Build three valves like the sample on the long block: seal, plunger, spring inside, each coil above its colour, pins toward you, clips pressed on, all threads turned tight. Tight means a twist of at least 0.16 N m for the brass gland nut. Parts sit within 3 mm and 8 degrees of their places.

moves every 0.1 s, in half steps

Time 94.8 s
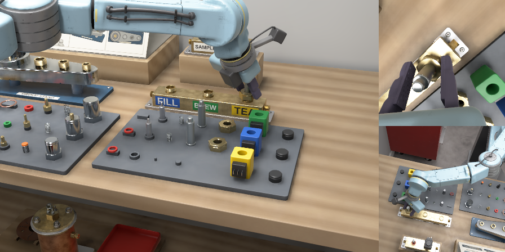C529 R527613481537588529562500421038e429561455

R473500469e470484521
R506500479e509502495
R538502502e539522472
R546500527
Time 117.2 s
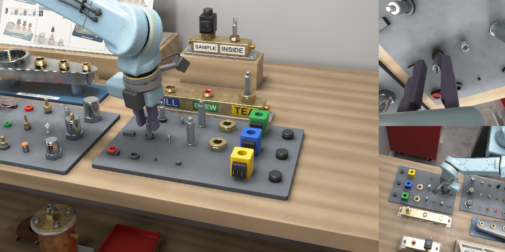C529 R477618459509599514583501444021e398538468

R498502502
R498502500
hold
hold
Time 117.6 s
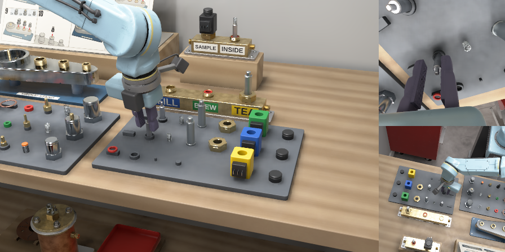C529 R477618459509599514583500444021e398538468

R500500500500500500487
hold
hold
hold
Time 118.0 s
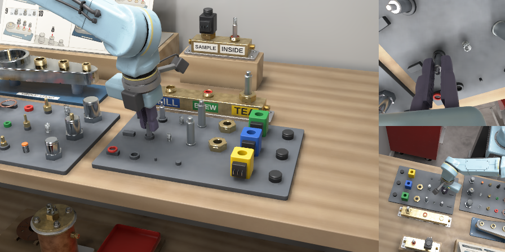C529 R477618459509599514583500444010e398538468

R500500500500500500497
hold
hold
hold
R500486500
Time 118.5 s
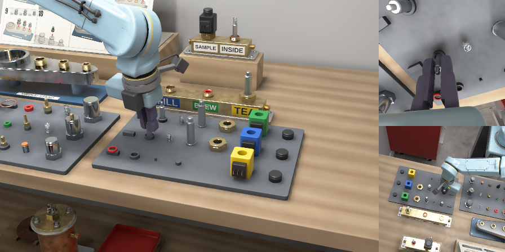C529 R477618459509599514583501444010e398538468

R504474502
R515462516
R529460533
R547466553500498500500
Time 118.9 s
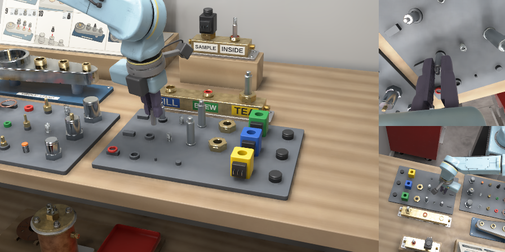C529 R479612461509599514583501444010e399535466

R562476567500496500500
R571484573500496500500e555540489
R571486573500496500500e562548486
R565488571
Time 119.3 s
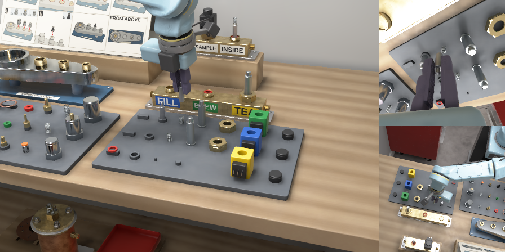C529 R494607477508599514584501446010e410543464

R558490562502496500500
R544492547
R527496529
R511498513
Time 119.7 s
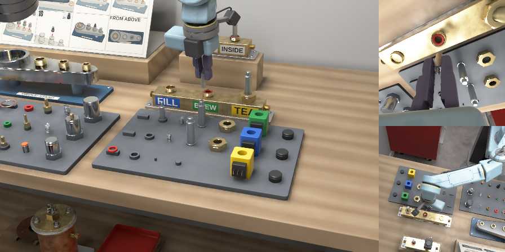C529 R504605487508599515585501447010e421549459

hold
hold
hold
R505506507500500498500
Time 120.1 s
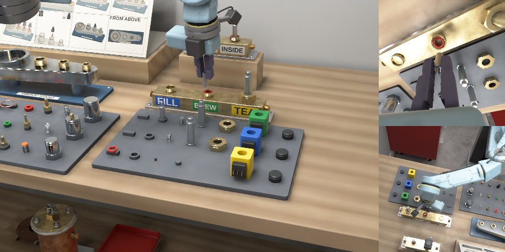C529 R504605488508599515585501447010e422549458

R509512513500500496500
R507514513
R505510507
R504508504
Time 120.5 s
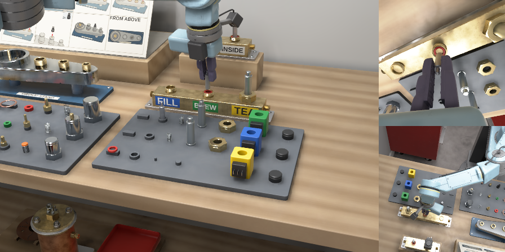C529 R506608490510598515585500447010e423552458

R502508502
R500508502
R500508500
R500508500
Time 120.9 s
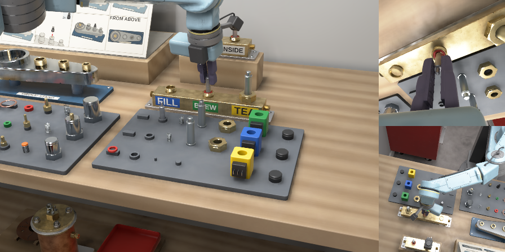C529 R506609490510598515585500447010e424553458

R500508500
R500508500
hold
R500502500
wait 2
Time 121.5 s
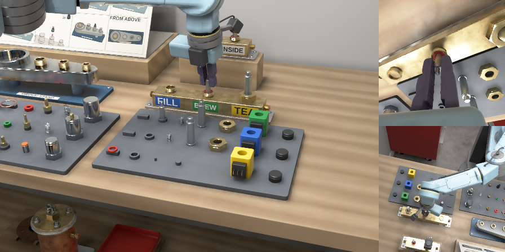C529 R506611490510598515585500447010e424554458

R500502500498500500509
hold
hold
hold
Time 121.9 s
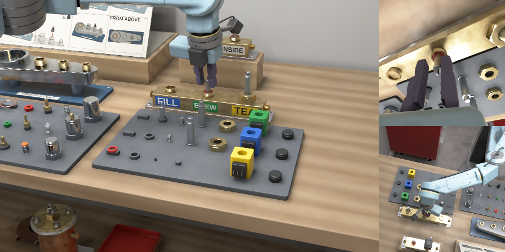C529 R506611490510598514585499447019e424554458

R500494496
R499484488
R489478471500502500500
R473478445500506500500
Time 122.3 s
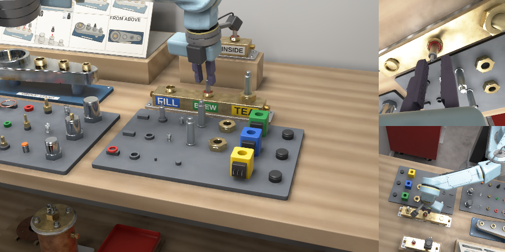C529 R505608487510598514585499447019e422551459

R459484426500512500500e441452524
R454492417500516502500e444458520
R452498413500518502500e450462515
R454502413500518502500
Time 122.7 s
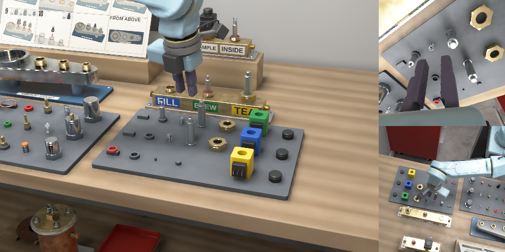C529 R494606468511598514578500437019e410541463

R457518423500518502500
R466544436500516502500
R476554455500512500500
R487544473500508500500
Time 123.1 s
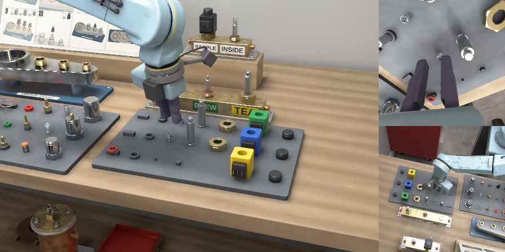C529 R488614456512598513571501429019e405540465

R493528487
hold
hold
hold
R500510500
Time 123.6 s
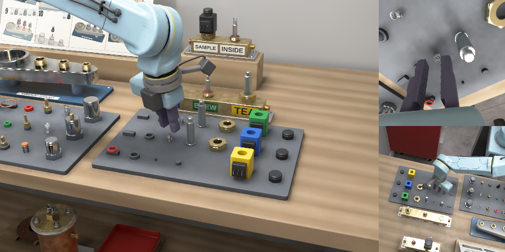C529 R487617455512598513570501429019e406541466

R500520500
R500522502
R498516502
R496510504
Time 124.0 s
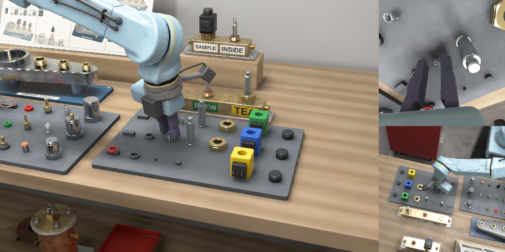C529 R487621455512598513570501429019e406544466

R498508504
R498504502
hold
hold
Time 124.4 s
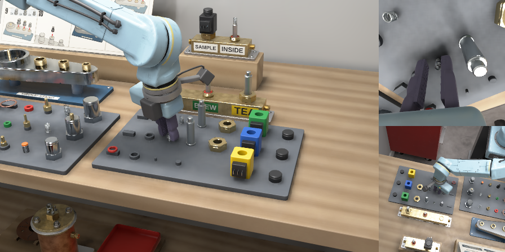C529 R487622455512598513570501429019e406544467

R500500502500500500490
hold
hold
hold
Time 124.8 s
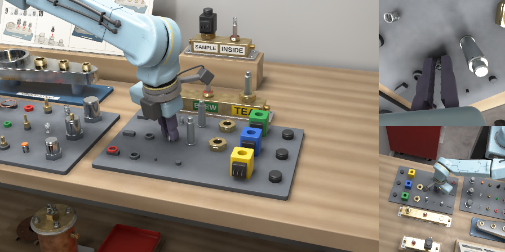C529 R486622456512598513570501429010e405544467

R500500500500500500497
hold
hold
hold
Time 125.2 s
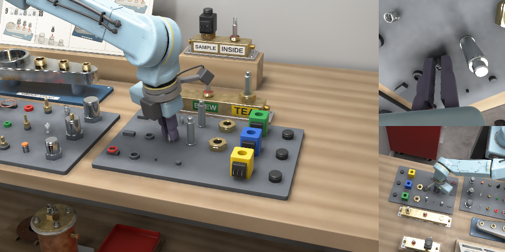C529 R486622456512598513570501429009e405544467

R500488500e496500502
R502474502
R508458517
R520448536500498500500
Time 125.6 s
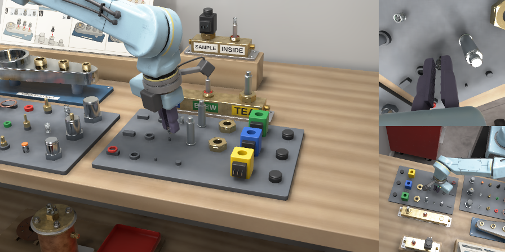C529 R487616457512598513570501429009e405542466

R532452560500494500500
R541460576500492500500
R544464583500492500500
R544466583500492500500
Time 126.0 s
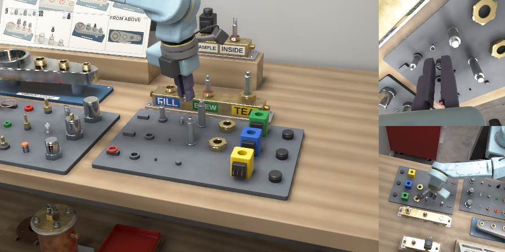C529 R496607472511599513574501432009e410542464

R543468577500492500500
R537472570500494500500
R527480551500496500500
R517490532
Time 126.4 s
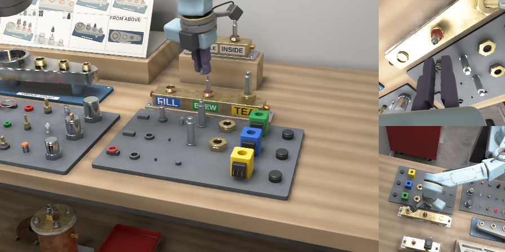C529 R504601487510599513577500436009e420547459

R509494515
hold
hold
hold
R504506504502498498500
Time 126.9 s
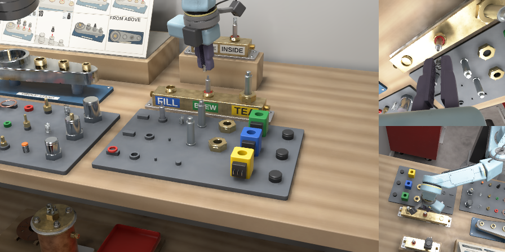C529 R505600488510599513577501436009e421548458

R505510509
R507512509
R505510507
R504508504
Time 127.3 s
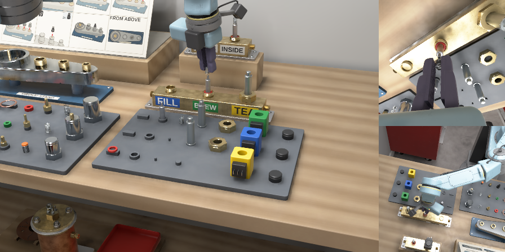C529 R506602490511598514577501436009e423550458

R502506504
R502506500
R500508500
R500510500
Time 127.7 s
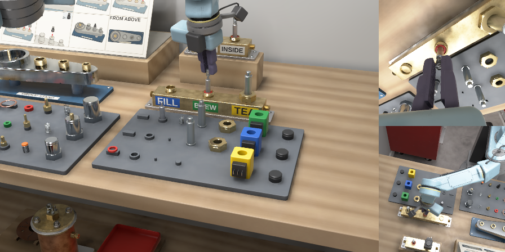C529 R506604490511598514577501436009e423551458

R500510500
R500508500
R500506500
hold
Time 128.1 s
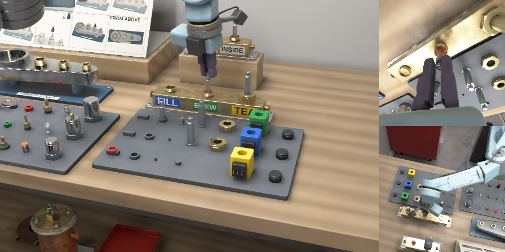C529 R506606491511598514577501436009e423552458

hold
R500502500500500500508
hold
hold
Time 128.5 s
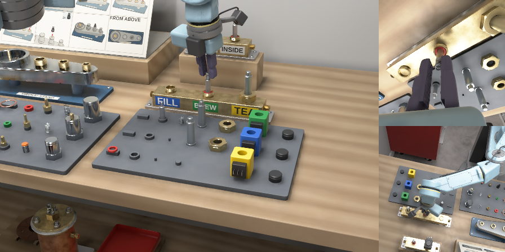C529 R506606490511598514577501436017e423552458

hold
R497496494e491504507
R492492481e481490510
R486490458498502500509e471476513
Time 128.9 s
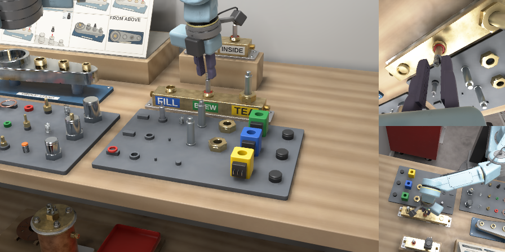C529 R505605489511598514577501436017e421551459

R479494430
R479502409
R482506400
R486508396500502500500
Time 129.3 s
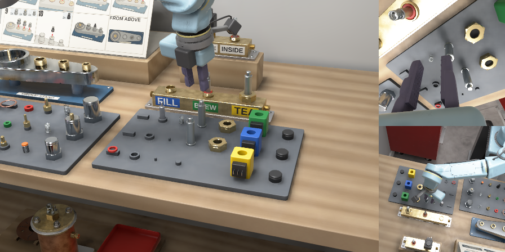C529 R501605473511598514577500436026e415543461

R486508400
R489508414500502502500
R494504439e505490492
R497502468e502500498
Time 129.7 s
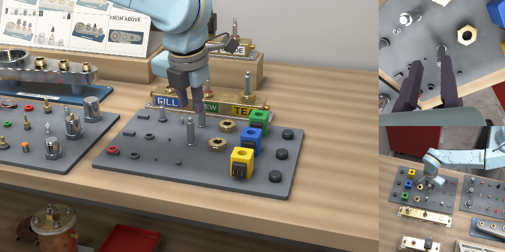C529 R498606453511598514576501435026e415537459

R497502488
hold
hold
hold
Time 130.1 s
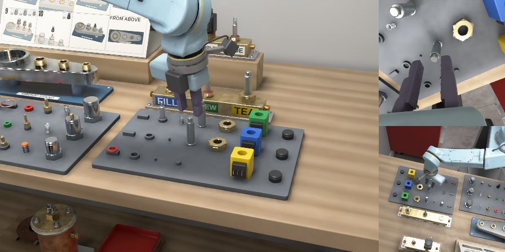C529 R498607451511598514576501435026e415537459

R500512500
R500526502
R500532502
R498530502
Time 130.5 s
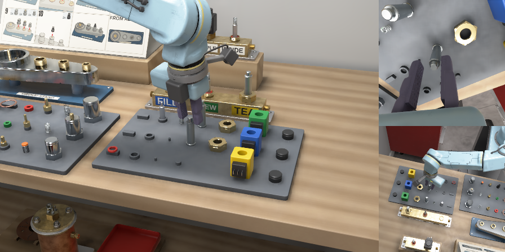C529 R498612451511598514576501435026e415540460

R498524500
R498518502498500500500
R498510502
R498506504
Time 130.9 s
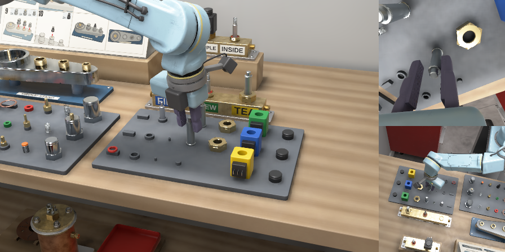C529 R497615452511599513576500435026e415542461

R498504502
hold
hold
R500500500500500500484
hold
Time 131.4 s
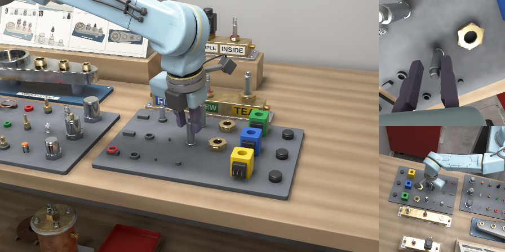C529 R497616452511599513576500435026e415542461

hold
hold
hold
R500500500500500500494
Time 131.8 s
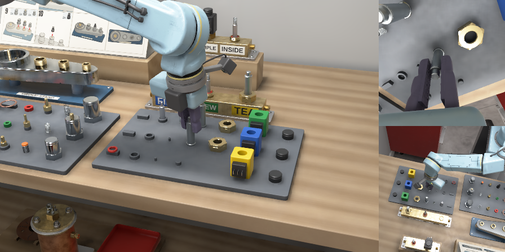C529 R497616452511599513576500435014e415542461

R500500500500500500494
hold
hold
hold
R500486500
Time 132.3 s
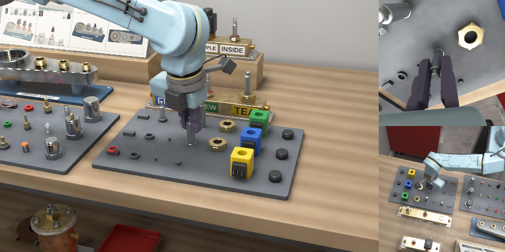C529 R497616452511599513576500435014e415542461

R500468500
R501446506
R504432519
R510436545
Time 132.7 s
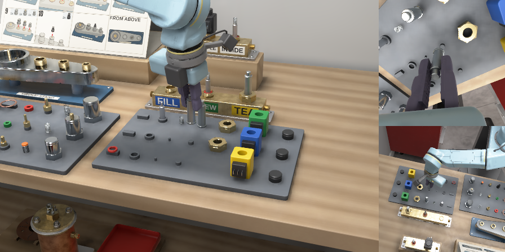C529 R498605454511599513576500435014e414536459

R513450574500498500500
R517464592
R518470598
R518476596502498500500
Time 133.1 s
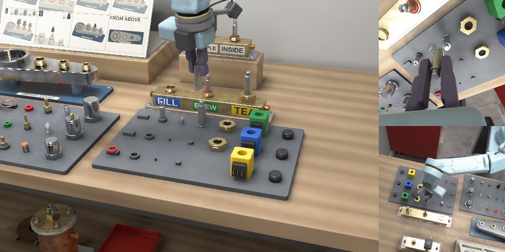C529 R502596475510599513576501435014e415538459

R517478588
R514484564
R508490541
R502496518
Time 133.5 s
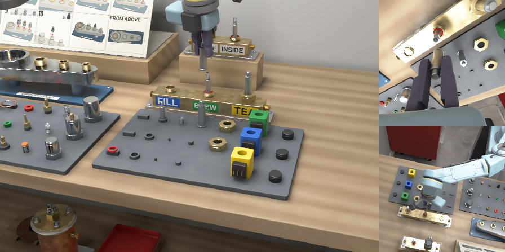C529 R504592487510599514577501436014e421543457

R501500506
hold
hold
R506504505
R509508511498500500500
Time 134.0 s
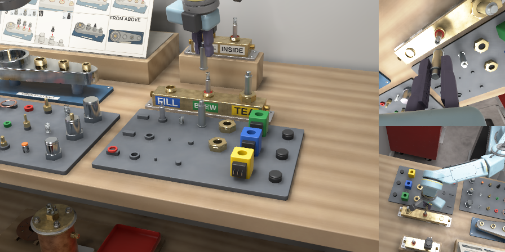C529 R505593488510598514577501436014e422543457

R511510511
R507508509
R505508507
R504508504
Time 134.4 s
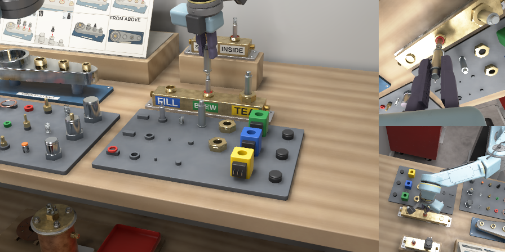C529 R507595490510599513577500436014e425547455

R502508500
R500510498
R500514500e493512505
R500518500
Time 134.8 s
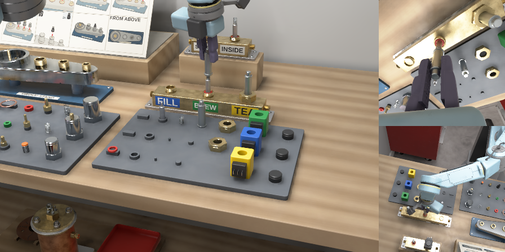C529 R507597490510599513577500436014e425548456

R500518500
R500518500
R500522502
R500526502
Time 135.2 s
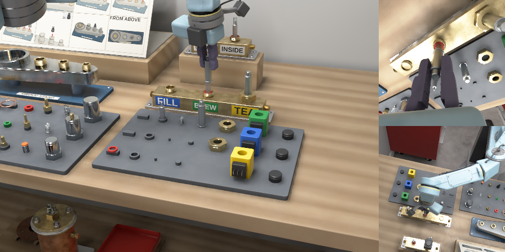C529 R507602490510599513577500436014e424550457

R500522500
R498518498
R500514500
R500512502
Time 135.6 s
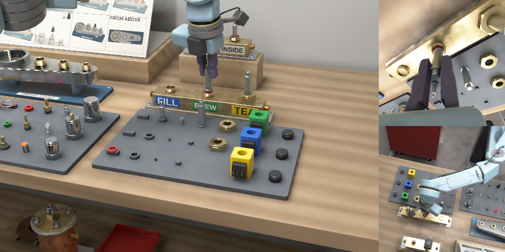C529 R507606490510599513577500436014e424552458

R500510500
R500508500
R500508500
R500508500
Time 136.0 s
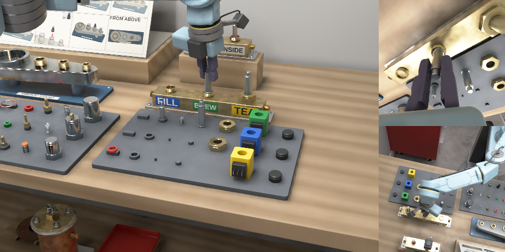C529 R507607490510599513577500436014e424553458

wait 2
R500504500
R500502500500500500510
R500502500500500500509
R500500500
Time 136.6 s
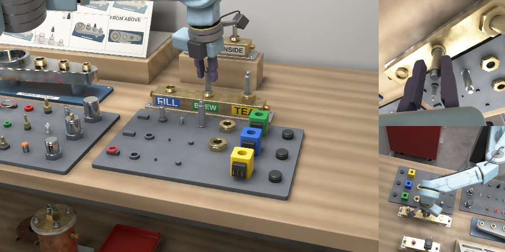C529 R507607490510599513577501436023e424553458

hold
R500498498
R495494487
R489490473500500500519
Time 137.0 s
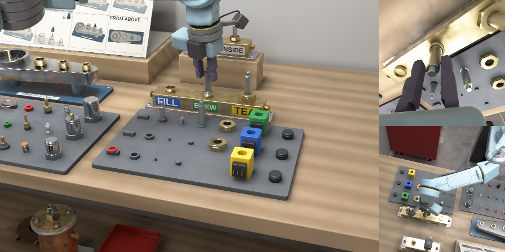C529 R506606488511599513577500436023e423552458

R492490443500502500500
R498494415500504500500e481470504
R508498400500508500500
R516502397500510500500
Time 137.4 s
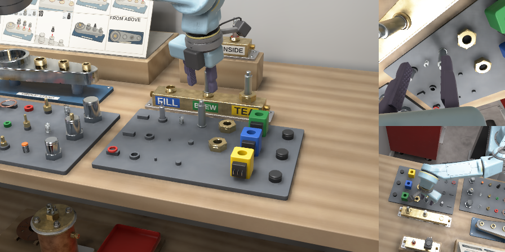C529 R506605470511598513574501433042e419546459

R521504396500512500500
R520510400500512500500
R517530413498510500500
R515552429498510502500e525528490
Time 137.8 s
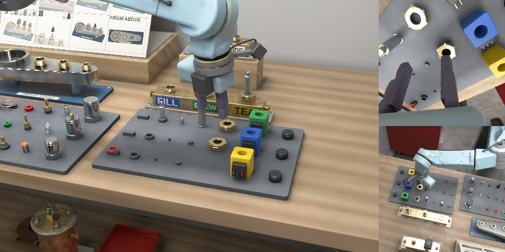C529 R510610450512598512568500427042e424543455

R511554455
R507538475500504500500
R501518490
R500506498
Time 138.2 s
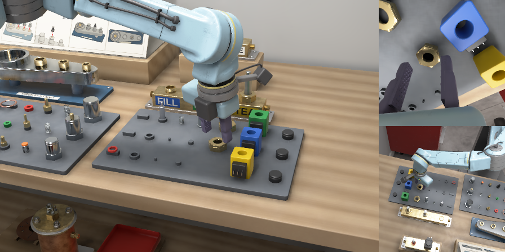C529 R511617445512599512566501425042e427548454

hold
hold
R500510502
R498520502
R498522504
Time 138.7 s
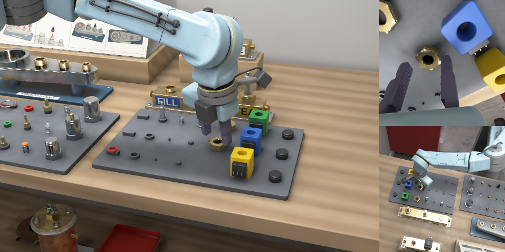C529 R511619445512599512566501425042e427549454

R498518504
R498512504
R498506502
R498502502
